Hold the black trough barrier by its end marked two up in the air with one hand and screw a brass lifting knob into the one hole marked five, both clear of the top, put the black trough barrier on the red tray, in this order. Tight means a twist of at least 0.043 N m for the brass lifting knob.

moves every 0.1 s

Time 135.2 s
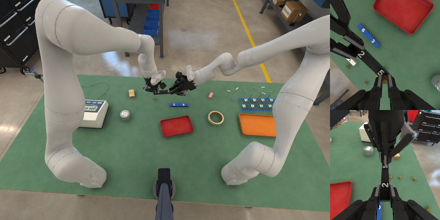C556 R509670394424564506499489599019e621567359 L486670394512599511433516428011e451544328

L500499500503529503500
L500500500504529502500
L500500500504529502500
L500499500504529503500
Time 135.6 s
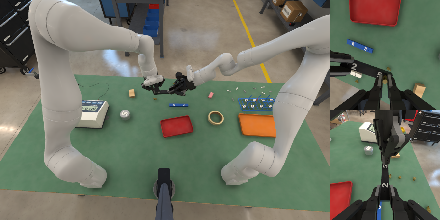C556 R509670394424564506499489599019e621567359 L486670394513599511405515472011e446544330

L500499500504529503500
L500499500503529503500
L500500500503529503500
L500500500504529503500
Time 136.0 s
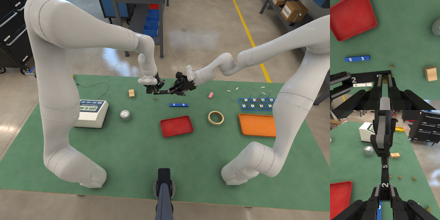C556 R509670394424564506499489599019e621567359 L486670394512599511402510517011e442544332

L500500500504529503500
L500500500504530503500
L500500500504530503500
L500499500504530503500
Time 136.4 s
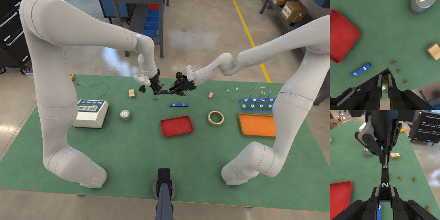C556 R509670394424564506499489599019e621567359 L486670394513599511420503560011e438544335

L500499500504531503500
L500500500504531503500
L500500500504530503500
L500500500504530503500
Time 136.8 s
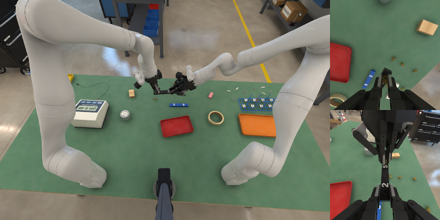C556 R509670394424564506499489599019e621567359 L486670394513599511457496590011e434545337

L500499500504530503500
L500500500504530504500
L500500500504530504500
L500500500504530503500
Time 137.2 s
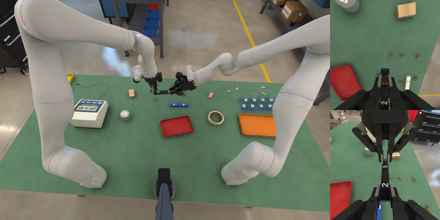C556 R509670394424564506499489599019e621567359 L486670394512599511504488599011e430546340

L500499500504531503500
L500500500503531503500
L501499500504530503500
L500500500504530503500
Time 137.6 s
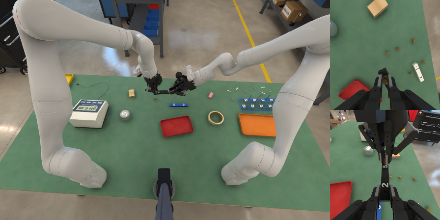C556 R509670394424564506499489599019e621567359 L486670394513599511545485588011e426547343

L500500500504530503500
L500500500504530503500
L500499500504531503500
L500500500504530503500
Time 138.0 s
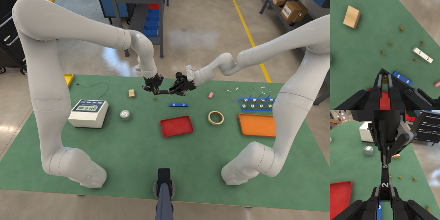C556 R509670394424564506499489599019e620567359 L486670394513599511581483556011e421549346

L500500500504529503500
L500500500504530504500
L500500500504532504500e485512515
L500500499504535504500e474522525
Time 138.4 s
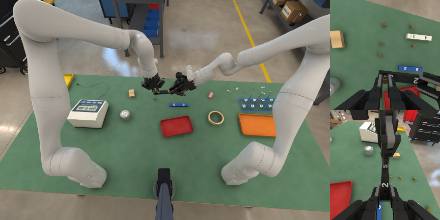C556 R509670394424564506499489599019e620567359 L486670394512599511599487505011e416553351

L500500500504536504500e469530531
L500500501504535503510e471536532
L500500501503523502500e481527522
hold
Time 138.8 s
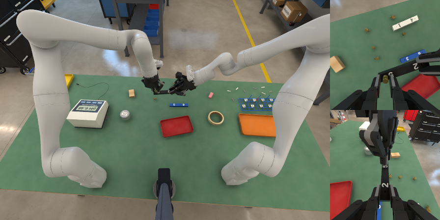C556 R509670394424565506499489599019e620566359 L486670395513599511593492463020e404566363

L501501499500501500500
L500501499499499500500
L500500499498486499500e510486490
L500501500496470497500e522471476
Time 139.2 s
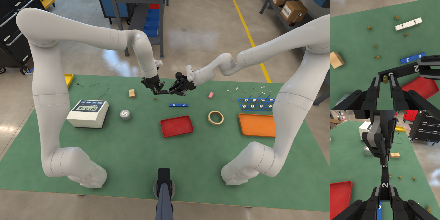C556 R509670394424565506499489599019e620566359 L486670394512599511597490477021e406564361

L501499500495463496500e528466469
L499499501495461496500e530470469
L500498500495461495500e531474470
L500499500496463495500e528481474
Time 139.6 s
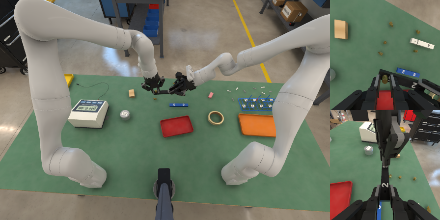C556 R509670394424565506499489599019e620567359 L486670394513599510592484537021e420551348

L500498501496467496500e519488482
L500499500496469497500e512494490
L499500500496469497500e509496493
L500500499496470497500
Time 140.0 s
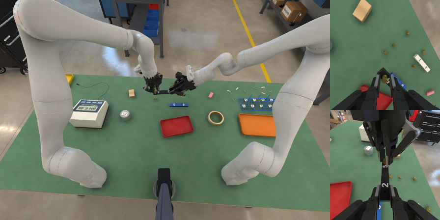C556 R509670394424565506499489599019e620566359 L486670394513599510562484577021e427547343

L500500500496470497500
L500500500496470497500
L500500500497470497500
L500500500497470497500
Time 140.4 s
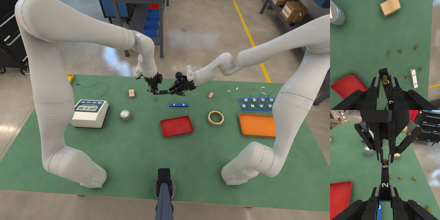C556 R509670394424565506499489599019e620566359 L486670395512599511525487596021e431546340

L500500499496470496500
L500500500496470496500
L500500500496470497500
L500500500496471497500
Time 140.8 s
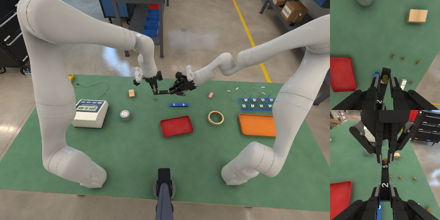C556 R509670394424565506499489599019e620566359 L486670394513599510472494596021e435545337

L499500501497471497500
L500500499496470497500
L501500499496470497500
L500499501497471497500
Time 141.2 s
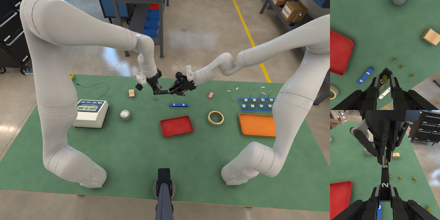C556 R509670394424565506499489599019e620566359 L486670394513599510432501573021e439544335

L500500500497471497500
L500500500496471497500
L500500500496471497500
L500500501496470497500
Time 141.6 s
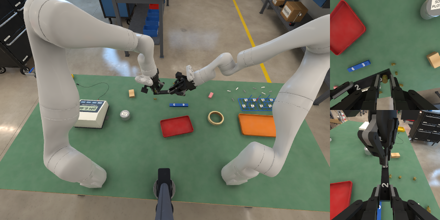C556 R509670394424565506499489599019e620566359 L486670394513599511407508535021e442544332

L500500500496470497500
L500500500496471497500
L501500499496471497500
L500500500497471497500
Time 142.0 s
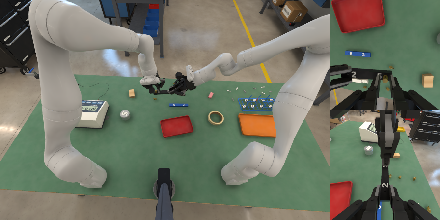C556 R509670394424565506499489599019e620566359 L486670394513599510402514489021e446544330

L500501500496471497500
L500500500496470497500
L500500500496470498500
L500500499496471497500
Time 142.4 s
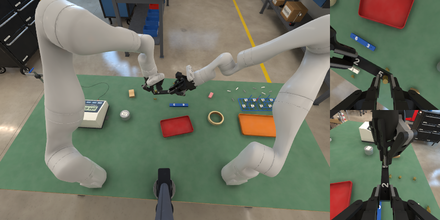C556 R509670394424565506499489599019e620566359 L486670394513599510418516445021e450544328

L500501501496471497500
L500500500496471497500
L501500500496471497500
L499500501497470497500
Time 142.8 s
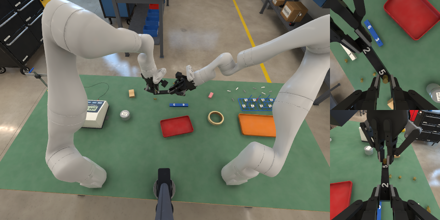C556 R509670394424565506499489599019e620566359 L486670395513599510447516417021e454545326

L500500500496470497500
L500500499496471497500
L500500500496471497500
L500501500496472497500
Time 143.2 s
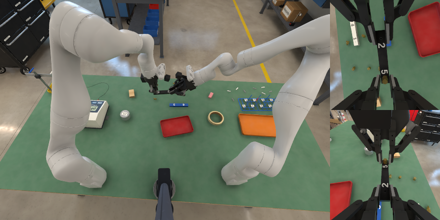C556 R509670394424565506499489599019e620566359 L486670394513599511496511401021e458546324

L499500501496472497500e513504494
L500500499496471497500e516505493
L501500499496471497500e521507491
L500501500496471498500e527511489
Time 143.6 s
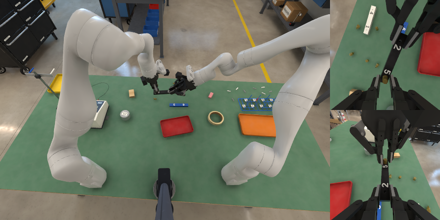C556 R509670394424565506499489599019e620566359 L486670394513599510541504409021e466548321

L500501500496468497500e534516488
L500500500495464496500e540522486
L500501500495463496500e541527488
L501501500495465496500e539530490
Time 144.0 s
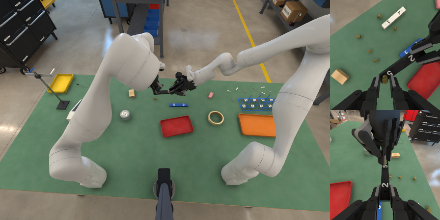C556 R509670394424564506499489599019e620567359 L486670394513599511579497439021e482557315

L500501500495466496500e537533493
L500500501496472497500e530530496
L500501500498486499500e515517499
Le504505500
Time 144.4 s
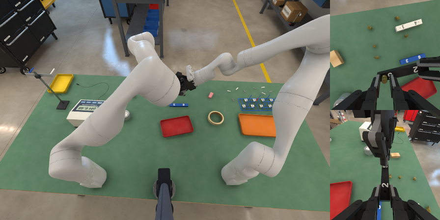C556 R509670394424565506499489599019e620566359 L486670394512599511596491474021e494568313

hold
L500501500
hold
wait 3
L499500500500500499479
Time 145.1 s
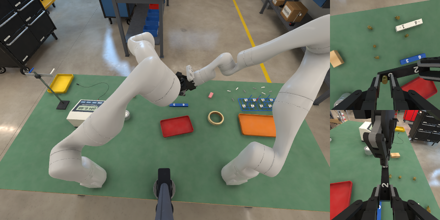C556 R509670394424565506499489599019e620566359 L486670394512599510596491474021e494569313

hold
hold
hold
L500500500501505501500e495494500
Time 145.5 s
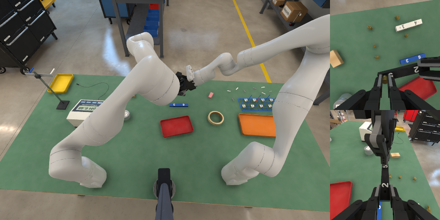C556 R509670394424565506499489599019e620566359 L486670394513599510596490474011e494568313

L500501500503519503500e479478503
L500500501504531504500e464466508
L499500501504536504500e457465511
L499499500505536503500e456469513
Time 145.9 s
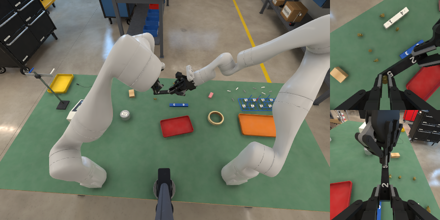C556 R509670394424565506499489599019e620566359 L486670395512599510577497437011e481556316

L500499500505536503500e457474513
L500499500505535504500e459480514
L500499500504532503500e463485514
L500499500504530502500e469489513
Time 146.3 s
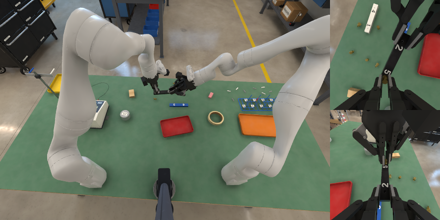C556 R509670394424564506499489599019e621567359 L486670395512599510534506406011e463547322

L500499500504529503500e478493509
L500499500504529503500e486496506
L500499500504529503500
L500499500503529503500
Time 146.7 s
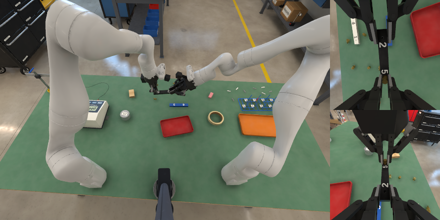C556 R509670395424564507500489599019e621567359 L486670395512599511494512401011e456545325

L500499500503529503500
L500499500504529503500
L500499500504529503500
L500499500504529503500
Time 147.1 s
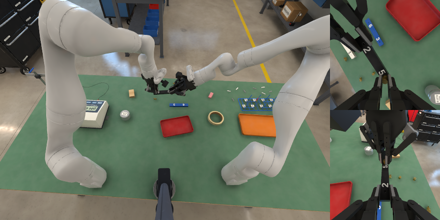C556 R509670394423564506499489599019e621567359 L486670394512599511445516418011e452544327

L500499500504529503500
L500499500503529503500
L500499500503529503500
L500500500504529503500
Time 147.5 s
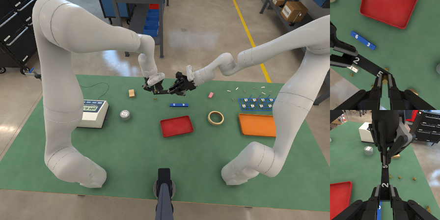C556 R509670395424564507500489599019e621567359 L486670394512599511417516446011e448544330

L500500500504530503500
L500499500503530503500
L500500500503529503500
L500500500504529502500
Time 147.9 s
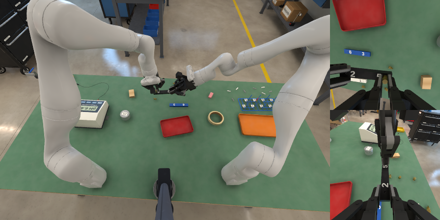C556 R509670394424564506500489599019e621567359 L486670394512599511401513496011e444544332

L500500500504529502500
L500499501504529503500
L500499500504529503500
L500500500504530503500
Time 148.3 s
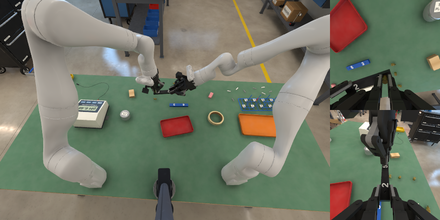C556 R509670394424564506499489599019e621567359 L486670394513599511409507541011e439544334

L500500500503531503500
L500500500503531503500
L500500500504530503500
L500500500504530503500
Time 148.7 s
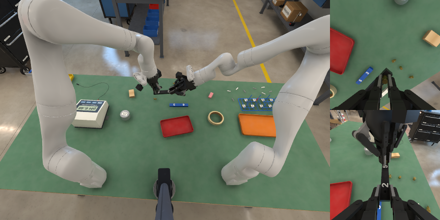C556 R509670394424564506499489599019e621567359 L486670394513599511438499579011e435545337

L500500500504530503500
L500500500504530503500
L500500500504531503500
L500500500504531504500
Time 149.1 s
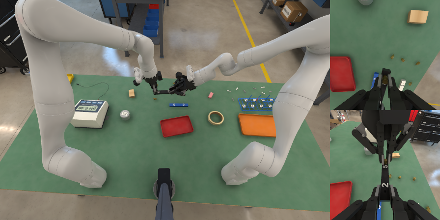C556 R509670394424564507499489599019e621567359 L486670394513599511482492598011e431546340

L500499500504530504500
L500499500504530503500
L500500501504530503500
L500500500504530503500
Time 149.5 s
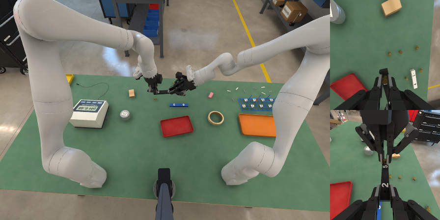C556 R509670394424564506499489599019e621567359 L486670394512599511529486595011e427547343

L500500500504530503500
L500500500503531503500
L500499500503531503500
L500499500504530503500
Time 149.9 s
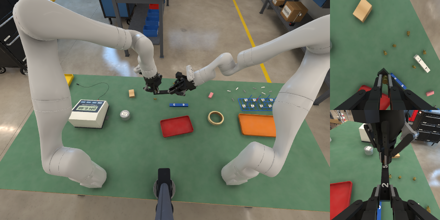C556 R509670394424564506499489599019e621567359 L486670394513599510570484569011e422549346

L501500500504530503500
L500500500504530503500
L500500500504529503500
L500500500504530504500e489509511
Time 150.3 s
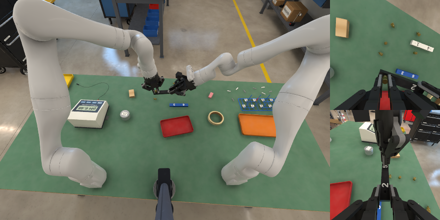C556 R509670394424564506499489599019e621567359 L486670394513599511593484534011e418552349

L500500500504534504500e479518521
L500500500504536504500e471528529
L500500500504536504500e469536533
L500500501504529503510e477532527
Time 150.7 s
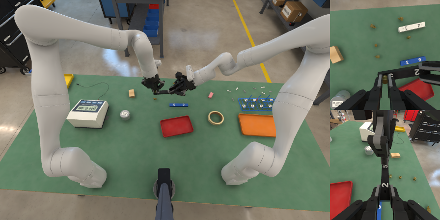C556 R509670394424565506499490599019e620566359 L486670394512599511598490481011e407563361

L500500501502514501500e489517513
hold
hold
hold
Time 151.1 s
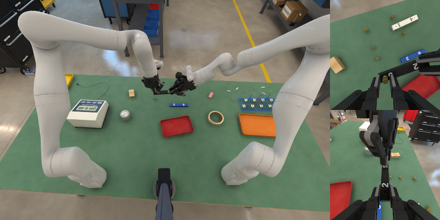C556 R509670394424565506499489599019e620567359 L486670395513599511592492462021e404567364

hold
L500501500499493499500e505492494
L500501499497477498500e516476481
L501500499495465496500e526467472
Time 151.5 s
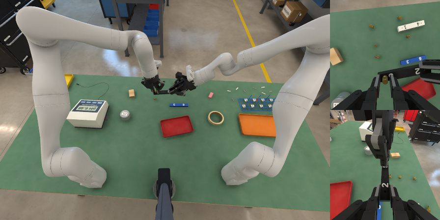C556 R509670394424565506499489599019e620566359 L486671394512599510598489485021e408562360

L500498500495461496500e529467469
L499498501495461496500e530472470
L500498501496462496500e531477471
L499499501496465496500e528483475
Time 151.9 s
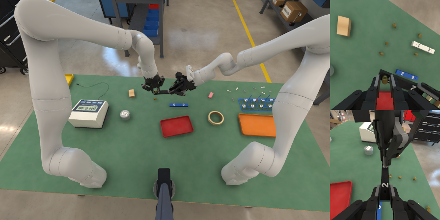C556 R509670394424565506499489599019e620567359 L486670395512599511588484544021e422550347

L500499500496468496500e521489482
L500500500497470496500e514493488
L500500500497470497500
L500500500496470497500
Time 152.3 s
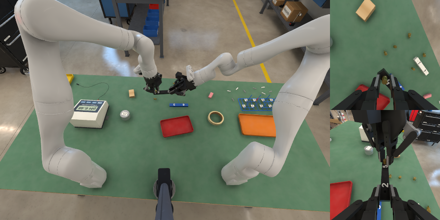C556 R509670394424565506499489599019e620566359 L486670395512599511561484577021e429546341

L500500499496470497500
L500500500496470497500
L500500500496470496500
L500500500496469497500
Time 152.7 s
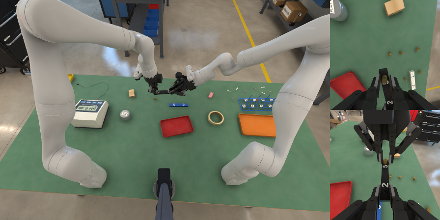C556 R509670394424565506499489599019e620566359 L486670395513599511518487597021e433545339

L500500499496470497500
L501500499497471497500
L499500501497470497500
L500500500496470497500
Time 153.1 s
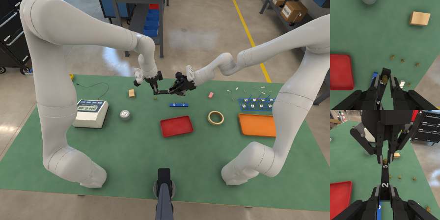C556 R509670394424565506499489599019e620566359 L486670395512599511465494594021e437545336

L499499500496471497500
L500500500497471497500
L500500500497470497500
L501500500496470497500
